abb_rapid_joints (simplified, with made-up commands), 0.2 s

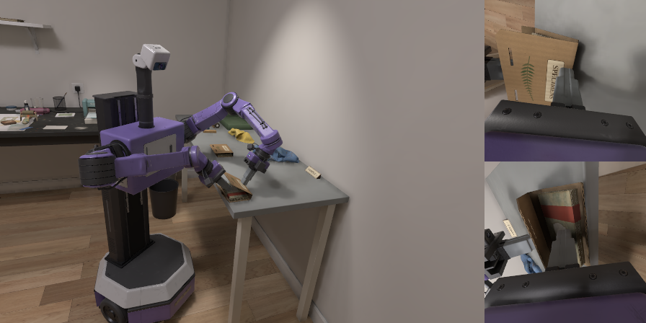R joints 115 42 75 128 -95 -53 -25, 461 18 30, 48 54 -69, -46 -51 -72, 0. L joints 133 21 40 81 14 -94 12, 500 91 38, -33 -37 -87, 59 64 -50, 0. Torso joints 514. Base. Camera 924 -870 569, -39 84 -39, 89 45 9
T_ROB_R: MoveAbsJ [114.7,41.8,75.0,127.5,-95.0,-52.8,-25.1], v10, fine, tool0;
T_ROB_R: g_MoveTo 0.0;
T_ROB_L: MoveAbsJ [132.6,21.4,40.0,81.1,14.3,-93.8,12.2], v10, fine, tool0;
T_ROB_L: g_MoveTo 0.0;
Set_torso [513.9];
Set_base [0.0,0.0,0.0];

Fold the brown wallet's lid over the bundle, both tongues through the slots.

T_ROB_R: MoveAbsJ [114.5,41.4,74.8,127.1,-94.7,-52.9,-25.2], v20, fine, tool0;
T_ROB_L: MoveAbsJ [132.6,21.2,40.0,81.3,14.3,-93.8,12.3], v10, fine, tool0;
T_ROB_L: g_MoveTo 0.2;
Set_base [-0.3,0.0,0.0];
